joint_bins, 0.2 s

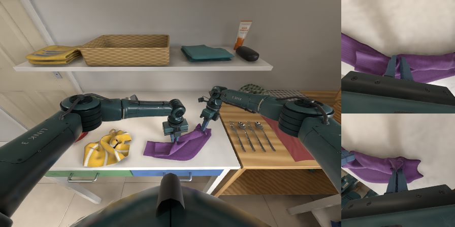R joints 78 25 -99 51 -71 79 -23, 544 -180 853, -24 24 -94, 67 -66 -34, 3. L joints 79 5 -103 71 83 -73 82, 479 -21 845, 1 1 -100, 23 -97 0, 12. Torso joints 434. Base. Head 0 43. Camera 112 0 1367, 73 0 -68, 0 -100 0

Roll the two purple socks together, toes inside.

128 128 128 128 128 128 128 1 128 128 128 128 128 128 128 22 128 128 128 128 128 128
